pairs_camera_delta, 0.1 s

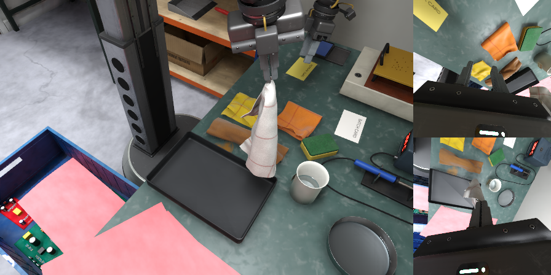R 116 -119 527, 26 56 79, 97 -11 -24, 2. L 305 -253 892, -16 73 67, -2 67 -74, 40. Base. Camera 741, 0 -61 -79

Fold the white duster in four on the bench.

R: position x=+9 y=-27 z=+20 rotation rx=+5.0 ry=+2.6 rz=+5.0 grip=-2 | L: position x=+7 y=-9 z=+3 rotation rx=+1.0 ry=-8.0 rz=-1.4 | base forward=+0 left=+0 turn_left=+0.0
